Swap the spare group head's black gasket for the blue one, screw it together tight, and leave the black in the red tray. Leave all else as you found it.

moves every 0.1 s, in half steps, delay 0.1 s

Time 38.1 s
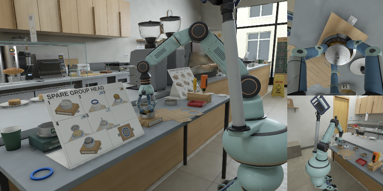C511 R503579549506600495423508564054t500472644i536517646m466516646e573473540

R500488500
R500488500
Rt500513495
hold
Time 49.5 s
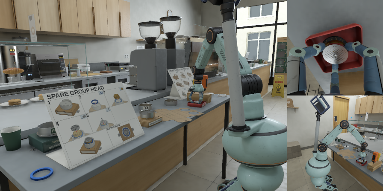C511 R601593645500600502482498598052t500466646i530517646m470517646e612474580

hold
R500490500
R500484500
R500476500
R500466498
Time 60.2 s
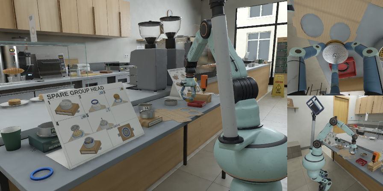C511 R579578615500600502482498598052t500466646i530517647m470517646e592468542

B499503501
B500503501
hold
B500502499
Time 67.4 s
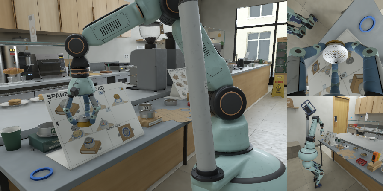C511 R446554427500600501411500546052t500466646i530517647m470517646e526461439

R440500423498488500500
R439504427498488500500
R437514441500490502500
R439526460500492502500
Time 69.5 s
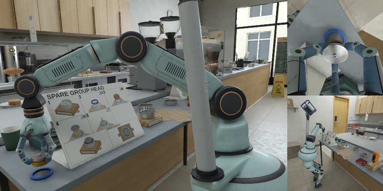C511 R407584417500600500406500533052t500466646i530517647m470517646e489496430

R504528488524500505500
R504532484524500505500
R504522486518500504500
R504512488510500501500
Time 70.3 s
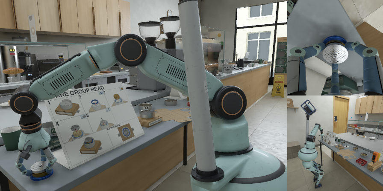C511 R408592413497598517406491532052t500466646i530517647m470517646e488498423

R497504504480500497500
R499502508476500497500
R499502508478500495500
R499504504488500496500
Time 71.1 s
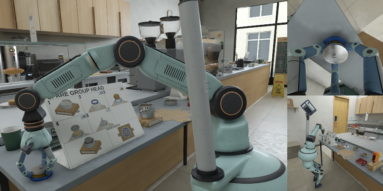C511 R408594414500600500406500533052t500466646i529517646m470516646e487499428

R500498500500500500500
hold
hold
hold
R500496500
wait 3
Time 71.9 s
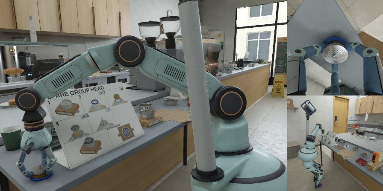C511 R408594414500600500406499533052t500466646i529517646m470516646e487499428

R500502500t500511497i489492496m512493497
R502504500t500503499i497498499m504498499
R502504502t500499500i501501500m499501500
Rt500497500i503502500m497502500
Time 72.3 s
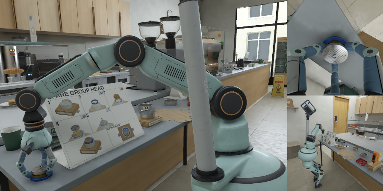C511 R408594414499600500406499533053t500465646i530517646m470517646e487499428

Rt500495500i505503500m495503500
Rt500491500i508505500m492505500
Rt500494500m491506501
Ri504502500m494504500
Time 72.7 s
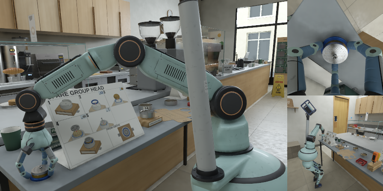C511 R408595414499600500406499533067t500458646i536520646m464520646e487499428

Rm499501500
Rm501500500
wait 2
R504498499499500496500t500504500i496498500m504498500
R506498497497500492500t500506499i492496499m508496499
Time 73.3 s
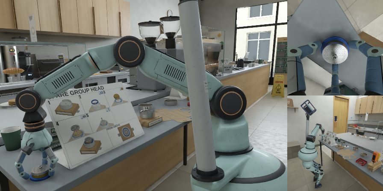C511 R409595414500600500406500533072t500456646i538522646m462522646e487499428

R506498497495500489500t500503500i497499500m503498500
R506498497497500490500t500508499i490495498m510494498
R506504499499500494500t500499501i501501501m499500501
R504508499499500496500i501500501
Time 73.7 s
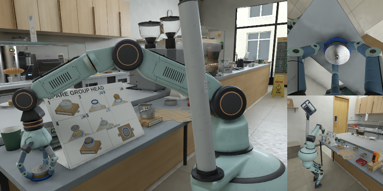C511 R410594413507600498406507533060t500463646i534520646m466520646e486502428

hold
hold
Rt500505500
hold
Rt500505500
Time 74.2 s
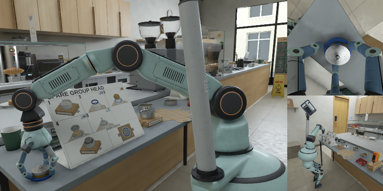C511 R410595413508600497406508533063t500461647i534521646m466520646e486502428

Rt500501500i500499500m501499500
Rt500505498i492494498m508495498
Rt500514495i481488494m519489494
Rt500521492i471483488m529483488
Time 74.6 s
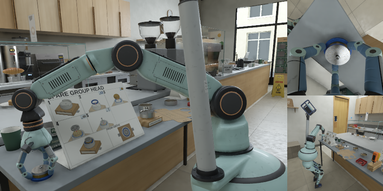C511 R410595413508600497406508533058t500468646i534520646m466520646e486502428

Rt500518493i469483487m531483487
hold
hold
Ri469483487
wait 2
R502500500
R500492500
R498482500
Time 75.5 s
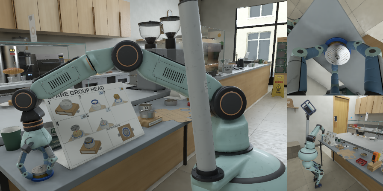C511 R410594413508600497406508533054t500472644i534518646m466518646e486502428

R498470500
R498452500
R500434500
R500434500
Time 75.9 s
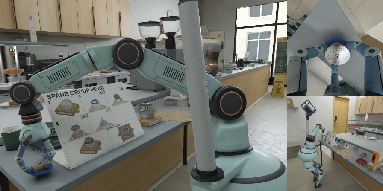C511 R410587413508600497406509533054t500472644i534518647m466518647e486501428

R500446500
R500470500
R500488500
hold
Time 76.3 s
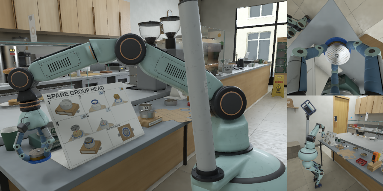C511 R410578413508600497406509533054t500472644i534518647m466518647e488497428

hold
R509480493
R518460484
R525444477
R530438474
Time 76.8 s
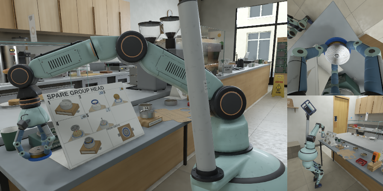C511 R411574412508600497406509533054t500472644i534518647m466518647e490494428

R532438472
R536440471
R540444469
R542448469
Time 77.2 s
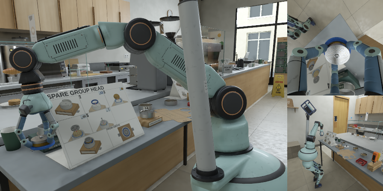C511 R419562405508600497406509533054t500472644i534518647m466518647e497485426

R538458473
R529470478
R516482488
hold
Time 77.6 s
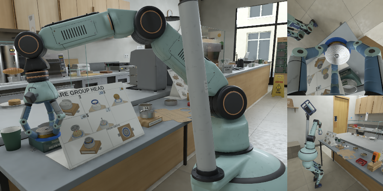C511 R426553399508600497406508533054t500472644i534518647m466518647e504478425

hold
hold
hold
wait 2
B500498500
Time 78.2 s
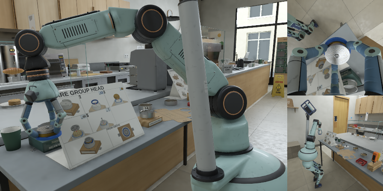C511 R427553399508600497406509533054t500472644i534518647m466518647e504477425

B500497500
B501496500
B501495500
B501493500
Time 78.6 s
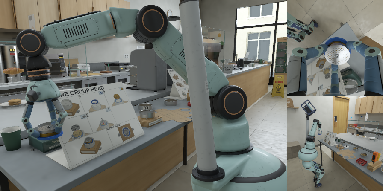C511 R428553400508600497406509533054t500472644i534518647m466518647e505477426

B501493500
B501492500
B501491500
B501491500
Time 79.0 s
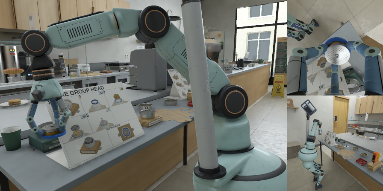C511 R430553402508600497406509533054t500472644i534518647m466518647e507477428

B501490500
B501490500
B502490500
B502490500
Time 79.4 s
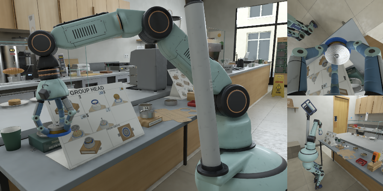C511 R433553405508600497406509533054t500472644i534518647m466518647e510477431

B501490500
R502496500 B501490500
B501490500
B501490500
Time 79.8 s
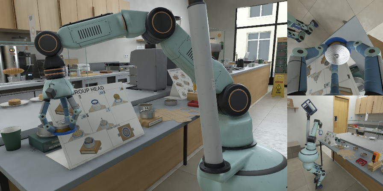C511 R436553409508600497406509533054t500472644i534518647m466518647e513477435

B501491500
B501493500
B501494500
B501494500
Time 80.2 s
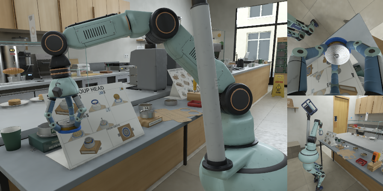C511 R439553412508600497406509533054t500472644i534518647m466518647e515477438

B501495500
B501496500
B500497500
hold
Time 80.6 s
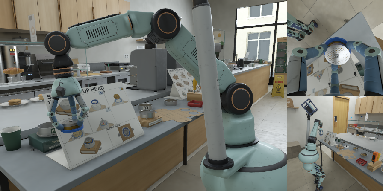C511 R440553413508600497406509533054t500472644i534518647m466518647e517477439

hold
B500499500
B501498500
B501496500
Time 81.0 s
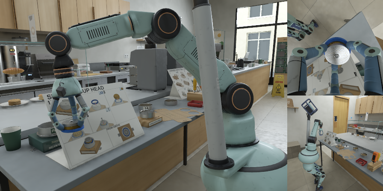C511 R440553413508600497406509533054t500472644i534518647m466518647e517477440

B501495500
B500494500
B500493500
B501493500
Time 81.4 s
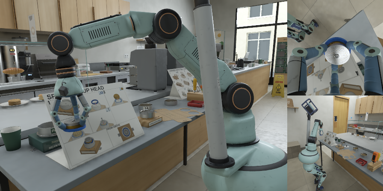C511 R441553415508600497406509533054t500472644i534518647m466518647e518477441

B502492500
B501491500
B501490500
R502496500 B501490500
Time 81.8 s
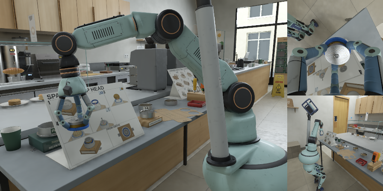C511 R444553418508600497406509533054t500472644i534518647m466518647e521477444

B502490500
B502490500
B501490500
B501490500
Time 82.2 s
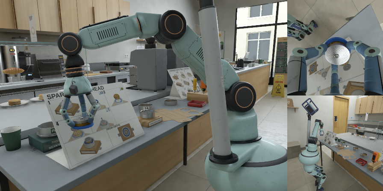C511 R447553421508600497406509533054t500472644i534518647m466518647e524477447

B501490500
B501490500
B501491500
B501492500
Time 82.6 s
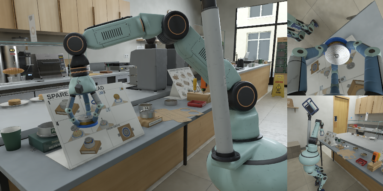C511 R450553425508600497406509533054t500472644i534518647m466518647e527477450

B501492500
B501493500
B501495500
B501496500
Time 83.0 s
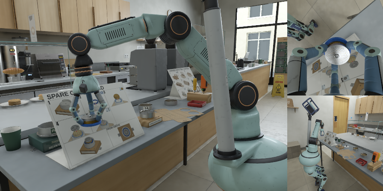C511 R452553427508600497406509533054t500472644i534518647m466518647e529477453

B500497500
B500497500
hold
hold
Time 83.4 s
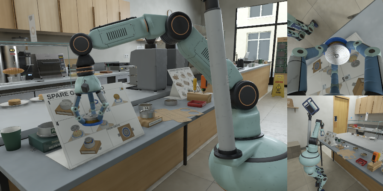C511 R453553428508600497406509533054t500472644i534518647m466518647e530477454

B500499500
B501497500
B501496500
B501495500
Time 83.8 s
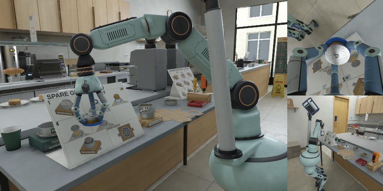C511 R453553429508600497406509533054t500472644i534518647m466518647e530477455

B501494500
B501493500
B501492500
B501491500
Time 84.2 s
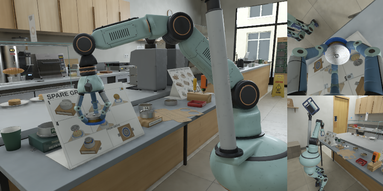C511 R455553431508600497406509533054t500472644i534518647m466518647e532477457

B501490500
B501490500
B501490500
B501490500
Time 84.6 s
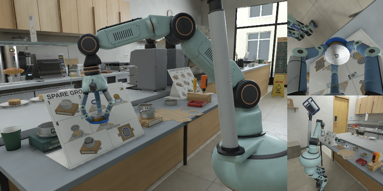C511 R458553434508600497406509533054t500472644i534518647m466518647e535477460

B501490500
B501490500
B502490500
B502490500
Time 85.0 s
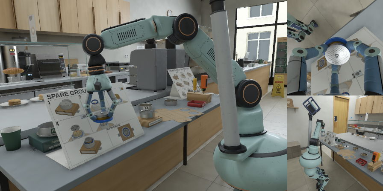C511 R461553437508600497406509533054t500472644i534518647m466518647e538477463

B501491500
B501492500
B501493500
B501493500
